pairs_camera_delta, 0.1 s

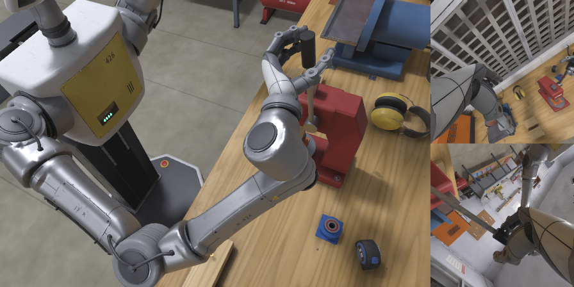R 185 -177 546, 76 -64 13, -59 -58 57, 44, tips 14 20 134, 25 80 136, 7 80 135, -11 79 132. L 210 -525 513, 9 54 84, -88 -35 32, 104, tips 9 10 133, 25 -112 135, 6 -113 135, -11 -113 131. Camera 1714, -9 -54 -84

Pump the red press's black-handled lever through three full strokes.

R: position x=+1 y=+0 z=+0 rotation rx=+0.0 ry=+0.0 rz=+0.2 grip=-8 thumb thumb_x=+1 thumb_y=+4 thumb_z=+0 index index_x=+0 index_y=-6 index_z=+0 middle middle_x=+0 middle_y=-4 middle_z=+0 ring ring_x=+0 ring_y=-6 ring_z=+0 | L: position x=+0 y=+0 z=+0
